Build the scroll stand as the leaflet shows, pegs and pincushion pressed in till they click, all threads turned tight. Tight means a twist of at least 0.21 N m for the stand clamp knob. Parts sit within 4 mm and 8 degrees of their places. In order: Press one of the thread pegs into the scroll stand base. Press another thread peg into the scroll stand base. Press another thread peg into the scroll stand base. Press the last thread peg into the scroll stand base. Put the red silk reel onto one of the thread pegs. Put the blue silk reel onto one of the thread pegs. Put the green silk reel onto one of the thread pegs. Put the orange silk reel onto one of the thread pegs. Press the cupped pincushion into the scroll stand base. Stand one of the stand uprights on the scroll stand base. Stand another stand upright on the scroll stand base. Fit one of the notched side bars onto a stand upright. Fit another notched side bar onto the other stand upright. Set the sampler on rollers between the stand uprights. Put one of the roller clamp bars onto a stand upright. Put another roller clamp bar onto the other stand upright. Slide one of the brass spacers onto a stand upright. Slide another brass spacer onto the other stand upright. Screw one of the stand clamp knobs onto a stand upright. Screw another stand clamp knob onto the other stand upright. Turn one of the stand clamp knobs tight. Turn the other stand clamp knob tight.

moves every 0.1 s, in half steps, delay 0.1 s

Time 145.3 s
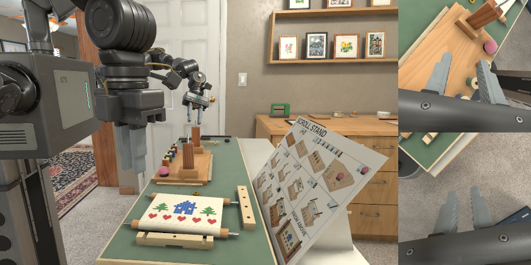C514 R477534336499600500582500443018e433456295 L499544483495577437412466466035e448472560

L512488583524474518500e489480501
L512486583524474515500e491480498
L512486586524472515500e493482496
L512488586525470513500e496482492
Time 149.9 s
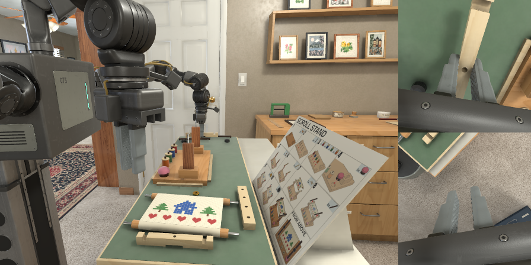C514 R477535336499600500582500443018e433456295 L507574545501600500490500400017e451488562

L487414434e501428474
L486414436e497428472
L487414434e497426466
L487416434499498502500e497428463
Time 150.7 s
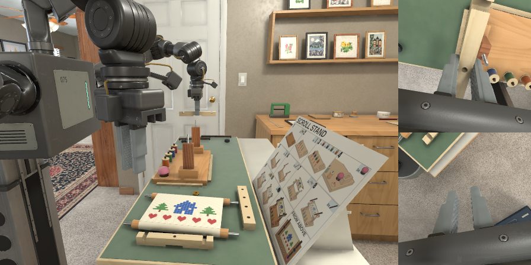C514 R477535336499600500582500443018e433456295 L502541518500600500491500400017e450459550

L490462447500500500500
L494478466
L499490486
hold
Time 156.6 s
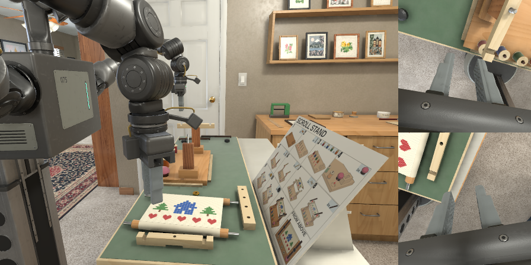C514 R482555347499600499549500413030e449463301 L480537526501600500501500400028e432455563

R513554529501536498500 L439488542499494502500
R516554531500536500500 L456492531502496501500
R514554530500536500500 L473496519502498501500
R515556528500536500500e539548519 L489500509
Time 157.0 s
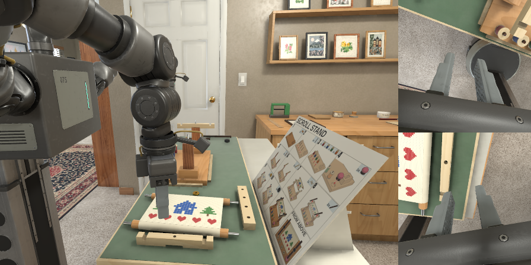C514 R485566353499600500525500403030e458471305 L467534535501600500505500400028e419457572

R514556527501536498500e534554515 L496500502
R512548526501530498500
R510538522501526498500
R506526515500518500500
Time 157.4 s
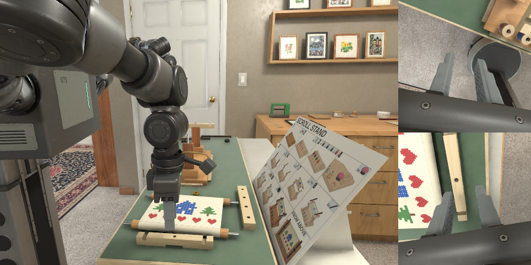C514 R488577359499600500500500400030e465480310 L466534536500600500505500400028e417458573

R505516509500512500500
R502508504
hold
hold
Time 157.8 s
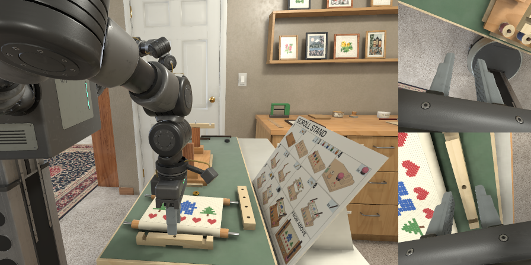C514 R489582361499600500490500400030e468483312 L466534536500600500505500400028e417457573

L500500500
hold
R500506500498500499500
R500522503
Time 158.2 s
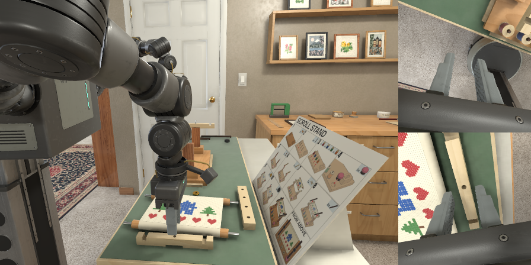C514 R489582361499600500490500400030e468483312 L466534536500600500505500400028e417457573

R500536503
R499544502
R500538500
R498528499
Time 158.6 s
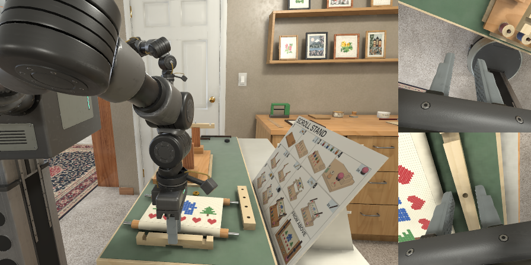C514 R489589362499600500490500400030e470487313 L466534536500600500505500400028e417457573

R498514499500500497500
R500504500
hold
R500500500
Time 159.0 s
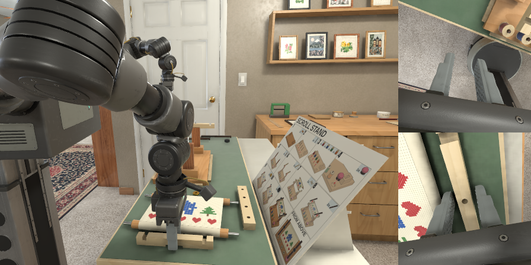C514 R489592362501600500490500400030e470490313 L466534536500600500505500400028e417457573

R500500500500500500470
hold
hold
hold
hold
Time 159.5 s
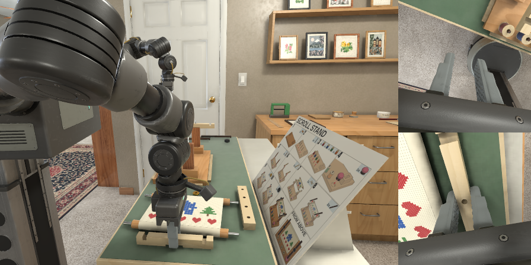C514 R489592362501600500490500400018e470490313 L466534536500600500505500400028e417457573

hold
R500468513
R501438530
R504426558e515446544
R504434579e526450566
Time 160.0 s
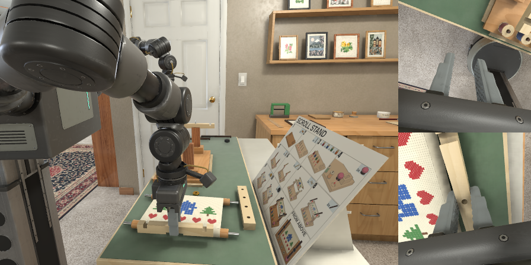C514 R490584366501600500490500401018e470486315 L466534536500600500505500400028e417457573

R504440592e528452576
R504444595e526460579
R504444595502498501500e520460579
R503446593e516460581
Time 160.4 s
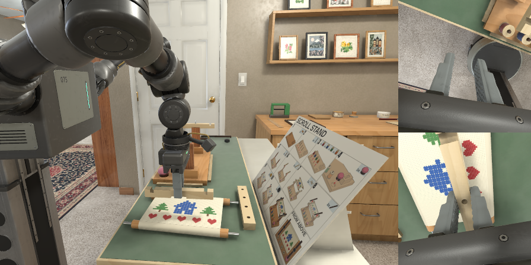C514 R491571385501600499490499400018e476476330 L466534536500600500505500400028e417457573

R505444598
R505444598
R504446595
R504446595
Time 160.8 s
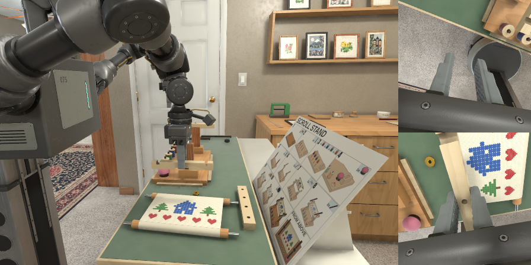C514 R492560405500600500491500400018e479468347 L466534536500600500505500400028e417457573

R504446595
R504450589
R504454579e485470574
R503460568
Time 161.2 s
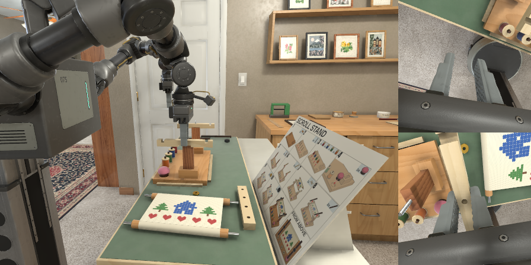C514 R493549424500600500491500400018e478462364 L466534536500600500505500400028e417457573

R502468554
R501476543
R503484528
R502490517e489484519
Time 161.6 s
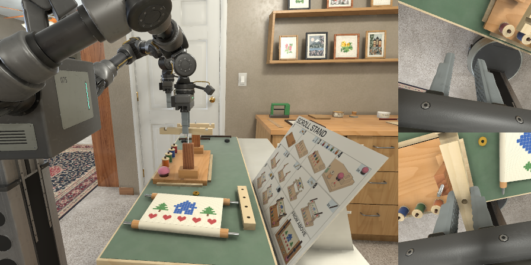C514 R493543435500600500491500400018e475458376 L466534536500600500505500400028e417457573

hold
R500498503501498498500
hold
hold
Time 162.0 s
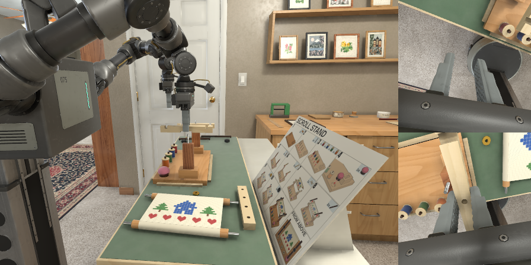C514 R493542436501600500492500400018e474456378 L466534536500600500505500400028e417457573

hold
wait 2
R499502504
R501504508
R500506516
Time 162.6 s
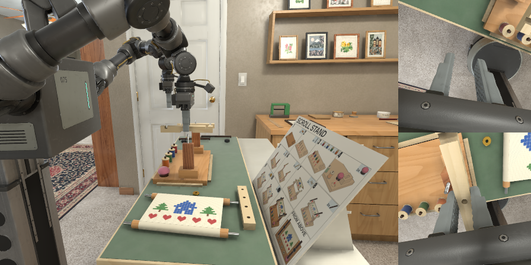C514 R493542436501600501492501400018e474456379 L466534536500600500505500400028e417457573

R501506521
R501504524500502500500
R501504524
R500504518
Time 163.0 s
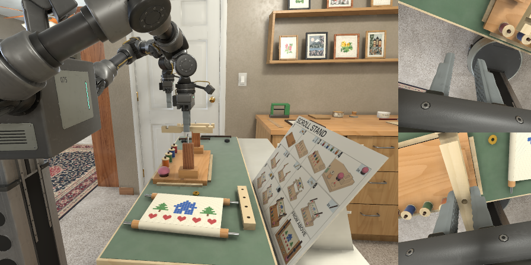C514 R494543440501600500491500400018e474457383 L466534536500600500505500400028e417457573

R500506513
R501510506
R502516501
R500516500
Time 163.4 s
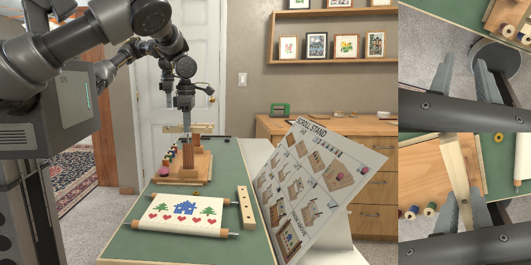C514 R494545444501600500491500400018e474459386 L466534536500600500505500400028e417457573

R498514499
R498508499
hold
hold
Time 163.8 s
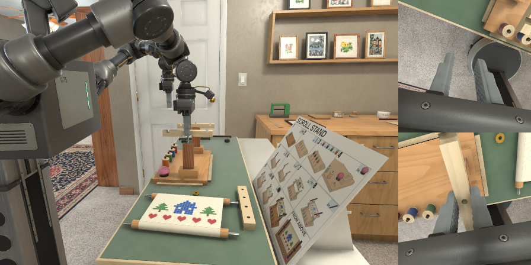C514 R494548443501600500491500400018e475460386 L466534536500600500505500400028e417457573

R497512500498500496500
R497526500499500492500
R497528500
R500520500
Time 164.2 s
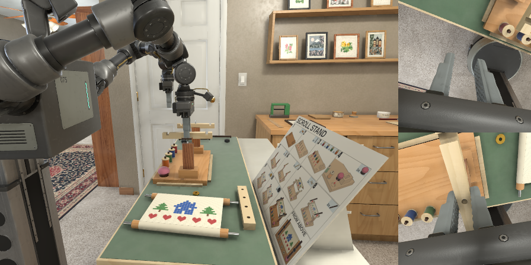C514 R493550444503600500491500400018e476462386 L466534536500600500505500400028e417457573

R500516500
R498512499
R498510499
R501508498
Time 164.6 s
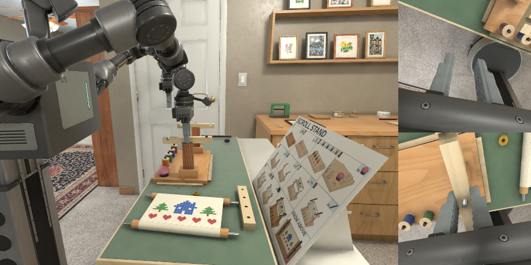C514 R493554444504600500491500400018e477464387 L466534536500600500505500400028e417457573

R503506500499500504500
R503504500501500508500
hold
hold
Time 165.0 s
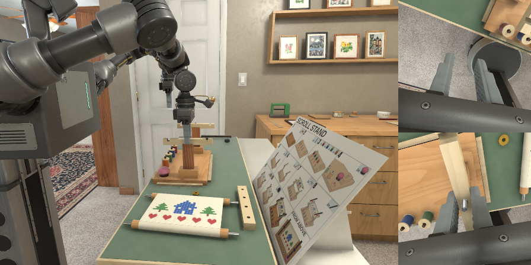C514 R494555444502600500491500400018e477465387 L466534536500600500505500400028e417457573

hold
R498500499499500502511
hold
hold
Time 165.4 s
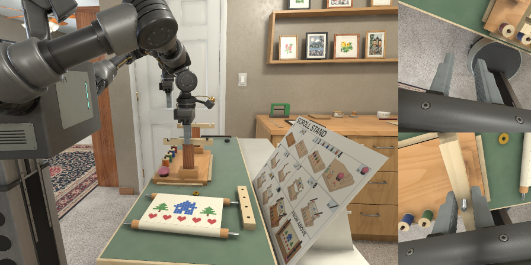C514 R494555443500600500491500400027e477466387 L466534536500600500505500400028e417457573

R500500500
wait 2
R500484500 L500500484
R500462500 L500502466
R501432496 L500506435500502497500
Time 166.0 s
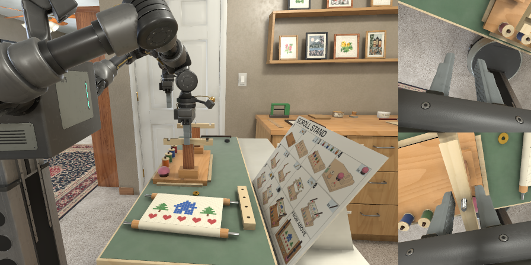C514 R494555444500600500491500400029e477465387 L466534535500600500505500400028e418457573

R504416485502500501507 L500508409499504494500
R514432462 L500510391499506494500e554468448
R523468435502502504500e496474445 L501510383498506496500e561464436
R531512416501502506500 L502510382498506496500e565466429
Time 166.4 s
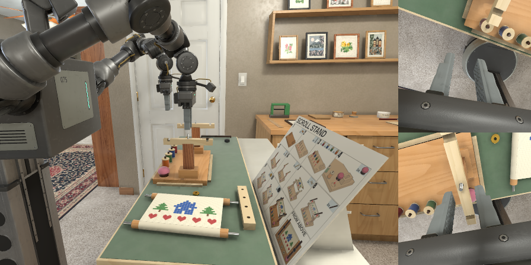C514 R495540440500600500491500400034e474456383 L466536518503600500503500400028e426453565

R533540410499502507500 L503510380498506496500e567472420
R532556409499502507500 L502510382498506496500e566474412
R532556409501504506500 L501510383498506496500e565478406
R532554409502504504500 L500510385498506496500e560480399
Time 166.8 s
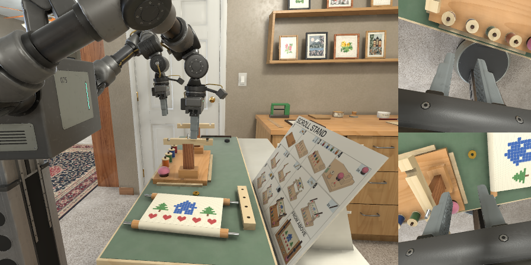C514 R501546423495600501489500401036e477459368 L466538494506600500499500400028e440446548

R532556409501502506500 L499510382498506496500e556484393
R532556409501502506500 L499510382498506496500e548488389
R533556410501502506500 L502510382497506495500e542492387
R532554409501502506500 L501512386498506493500e535496386
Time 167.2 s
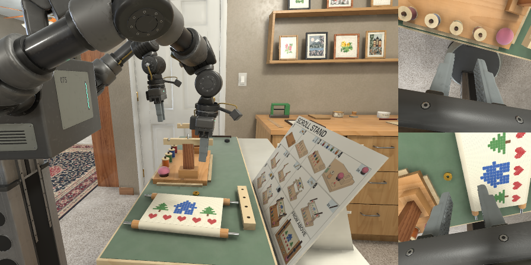C514 R508558404491600502487501401036e479467355 L466540470509600499494500400028e452442526

R532554409499502504500 L501512386499506494500e529500384
R531554413499502504500 L500516391498506496500e523508389
R529550418501502506500e505544463 L502522392498506496500
R526546425e505550465 L501534402498506496500
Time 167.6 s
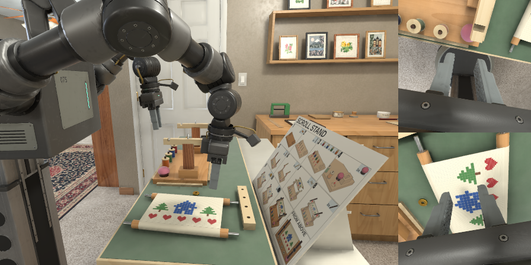C514 R514569385487599502486500401036e481474345 L466543447512599498490500400028e458442501

R523540435500502503500 L501548412498504496507
R519532449499502502500 L500564422498504496500
R515522460499502502500 L500576432500504497500
R509516474499502502500 L500590440500504497500
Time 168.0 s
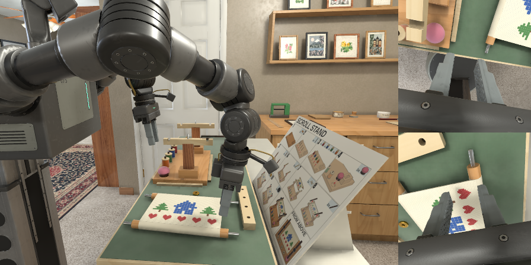C514 R519578371484599503485500401036e481483340 L466553427515599498487500401035e462450481

R506510484 L501598446
R504504493 L501600449498502496500
L500594453498502496500e525602448
L499560470500502497500e520580473
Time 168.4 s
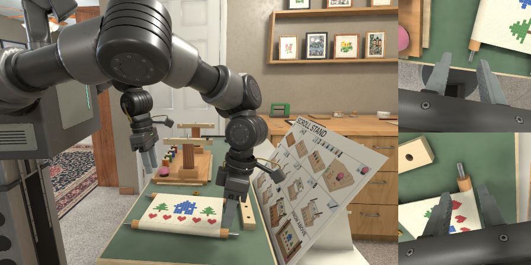C514 R521580367483599503484500401036e481485339 L466573415516599497485500401035e466466464

hold
L503502503
hold
hold
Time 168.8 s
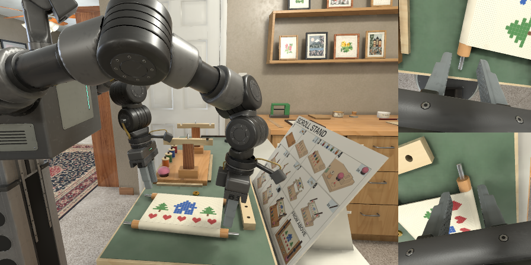C514 R521580367484599502484500401036e481485339 L466580412517598497484500401035e469476461

hold
hold
R499510502 L502510501
R497522503502500501500 L503522500e512530505
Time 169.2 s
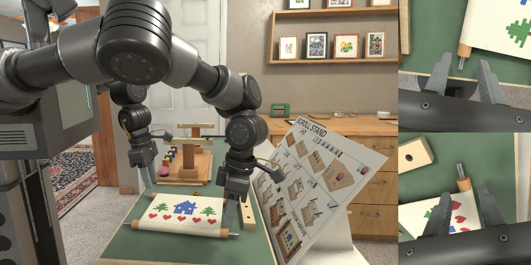C514 R521580367484599502484500401036e481485339 L466580411517598497484500401035e469476461

R496534502e505536497 L504534498e516552503
R496542502e505540494 L510540498e518562507
R494542501 L508540499e515558507
R494534501 L506534499e509546502
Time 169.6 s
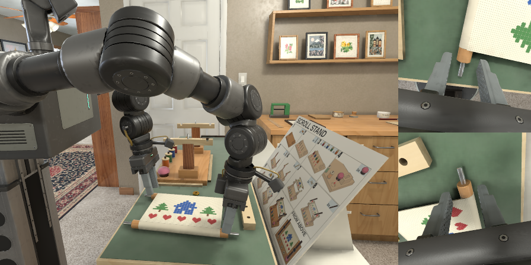C514 R520587367483598503484500401036e482490339 L467587411517599497484500401035e472485461

R494522501 L503524500
R494514501 L500514500
R497508500 L500506500
hold
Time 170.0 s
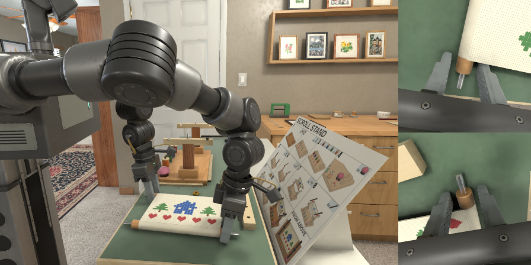C514 R519592367483598503484500401036e483494338 L468592411517598497484500401035e473492462

hold
R500498500500500500465 L500500500498500499465
hold
hold
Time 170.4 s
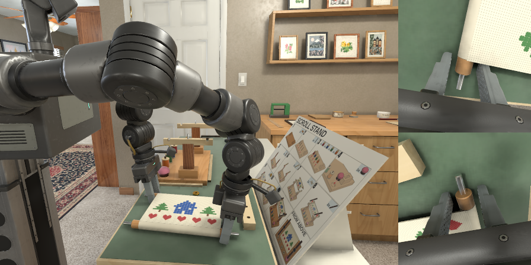C514 R519592367483598503484500401033e483494338 L468592411518598497484500401035e473492462

hold
hold
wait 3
R499484502 L500482500
R499464502 L500462503
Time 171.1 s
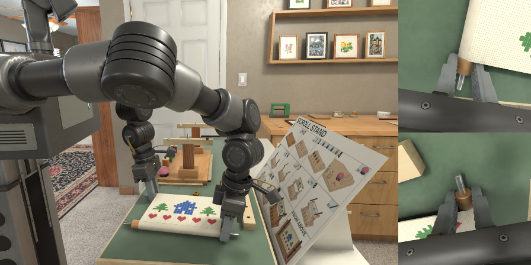C514 R519592367483598503484500401020e483494338 L468592411518598497484500401020e473492462

R498436506500502500500 L502436510500504500500
R494418508500506500500 L505420519500508500500
R493408512500510500500 L508410528500510500500
R490408515500512500500 L510408535500512500500
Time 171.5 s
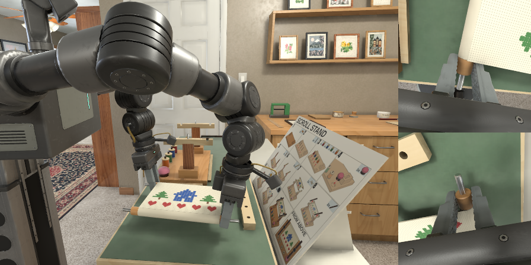C514 R518581368483598504482500402020e481487337 L469581413517598497482500402020e473483466

R490410518500512500500 L510410537500512500500
R490410518500512500500e481432505 L512410536500512500500
R489410517500512500500e478428508 L512410536500512500500
R487410518500514500500e477430509 L512410539498514499500
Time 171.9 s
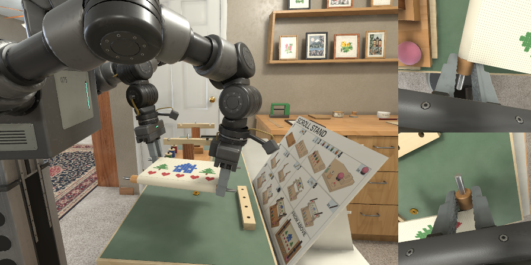C514 R517562371483598505473500404020e478475336 L471562420517598496473500404020e471469477

R485420521500514500500e477440509 L514420543497516500500
R485434524500516500500e479452506 L517432548499516502500
R484448528500520500500e481460505 L522446555500520500500
R482460531500522500500e483466502 L525460560500522500500
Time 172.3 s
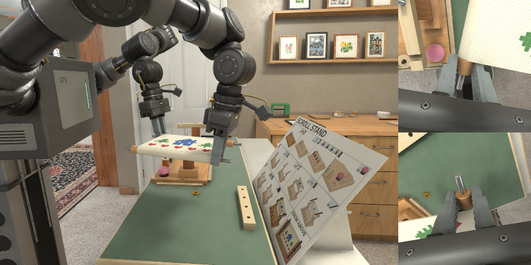C514 R514546375484598507462500407020e473462338 L474546429516598493462500407020e468458491

R475478536500524500500e490482497 L527478567500524500500
R471488544500526500500 L529488574500526500500
R470498548500528500500 L532498577500528500500
R469502550500530500500 L537502578500530500500e486510585
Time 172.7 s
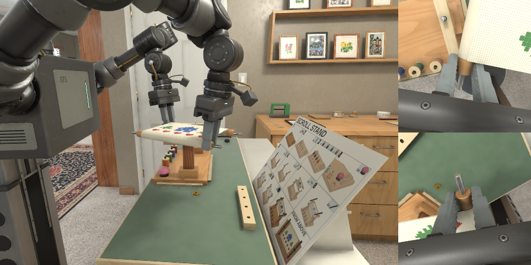C514 R509540383485598509446500416020e471458338 L479540443515598491446500416020e466455508

R468504551502530501500 L537504575500530500500e484512578
R466502553502530501500 L536504572500530500500e484514570
R467500556502530501500 L538504570500530500500
R467502558503530500500 L538504570501530498500
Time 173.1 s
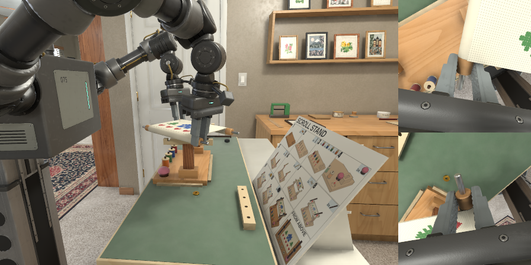C514 R503541393488599512429500430020e472460337 L487540459512598487429499430020e463458525

R464502561503530500500 L539504569501530498500
R464502561502530501500 L537504565500528500500
R466502563502528501500 L537502562500528500500
R466502566502530501500e510500537 L537502562501530498500
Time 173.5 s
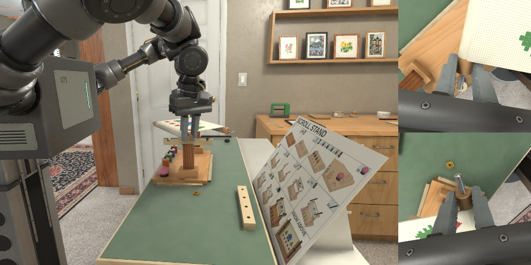C514 R496541406491599515415500448020e474462340 L495541473509598484415499448020e460461537

R466502568500530500500 L538504560501530498500
R466502568500530500500 L538504558501530498500
R467502571502530501500 L538504555500530500500
R468504572502530501500 L537504552500530500500
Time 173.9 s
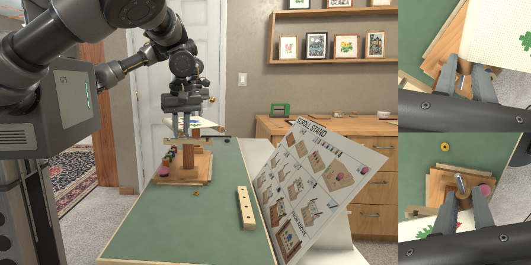C514 R489542420495599516405501468020e476462350 L503542485505598483405499468020e458463542

R468502575502530501500 L536504551501530498500
R467502577502530501500 L534502549501530498500
R467502580500530500500 L533502548501530498500e504492485
R470504577500528500500e497498576 L532504543501528498500
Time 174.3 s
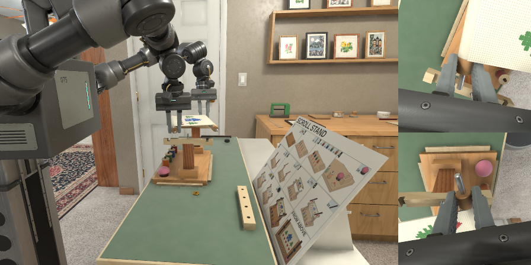C514 R482543436499599517400500490020e479463363 L511543496501598482400499490020e458464543

R476514563502522501500e499504564 L526514535501522498500
R483522546502516501500 L519524524503516500500
R492518525 L511520512503508500500
R498506506501502498500
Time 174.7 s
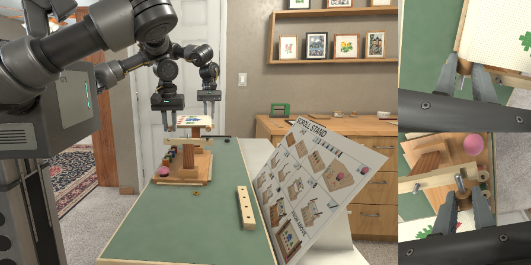C514 R477546449501599517400500508020e479464377 L516545504498598482400500507020e460464540

hold
hold
hold
L502500501500500500500
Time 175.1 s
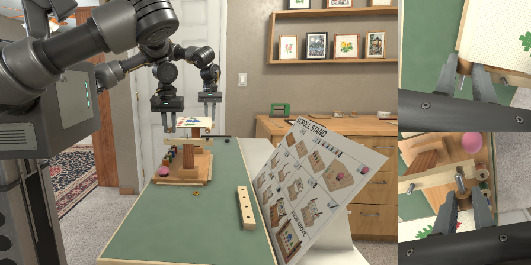C514 R477546450502598517400500509020e479465378 L517546504498598482400500509020e460464540

hold
L500500500
hold
hold
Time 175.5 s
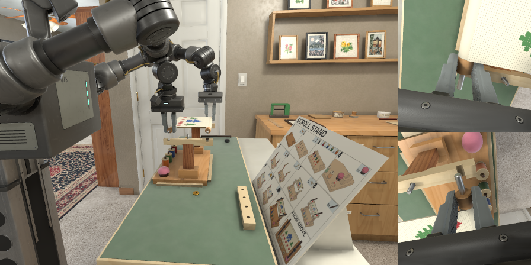C514 R477547450502598517400500509020e479465378 L517546504498598482400500509020e460464540

hold
R500504500 L500504500
R500508500500500500500 L500508500
R497514500 L501514498
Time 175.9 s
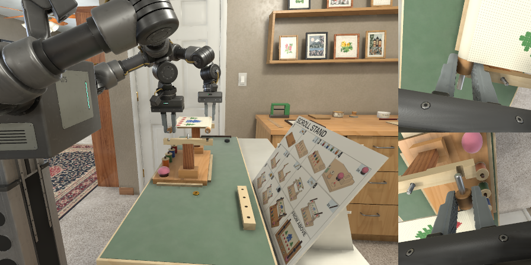C514 R477547450502598517400500509020e479466378 L517547504498598482400500509020e460465540

R497518500 L501518498
R497520500 L501520498
R500518500500500500500 L500518500
R500518500 L500518500
